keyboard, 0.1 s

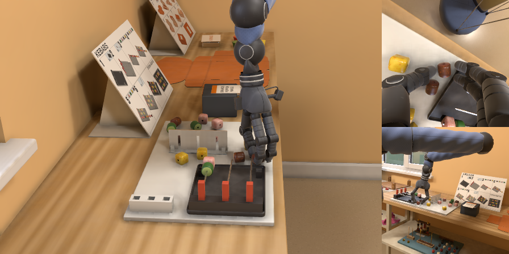R 147 610 1205, 7 98 -19, 33 -20 -92, 36, tips 0 -30 176, 15 28 177, -15 29 178. Base. Camera 651, -2 40 92, 100 4 0

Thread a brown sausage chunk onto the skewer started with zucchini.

> z4
